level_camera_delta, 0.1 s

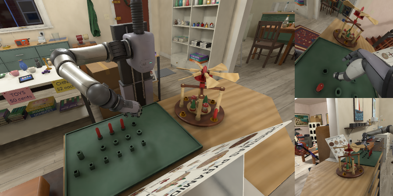R -89 385 471, -5 94 35, 99 0 14, 29, tips 12 11 105, 12 68 106, 5 37 62, -8 34 55. Base. Camera 485, -4 54 84, 100 7 0

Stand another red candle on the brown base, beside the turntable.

R456506497492494498500t500500500m500500500r500500500 B500500500
